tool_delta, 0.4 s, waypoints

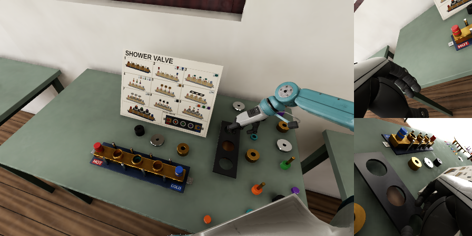R 255 559 387, 0 100 0, -100 0 0, 26, tips 17 19 106, 16 75 107, 6 44 74. L -471 441 90, 0 100 0, 18 0 -98, 29, tips 15 -25 124, 24 -69 125, 7 -69 126. Base. Head -19 50. Camera 620, 0 77 64, 100 0 0

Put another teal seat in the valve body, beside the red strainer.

R480422526500500513501t500500500i500500500m500500500 L500500500t500500500i500500500 B500500500
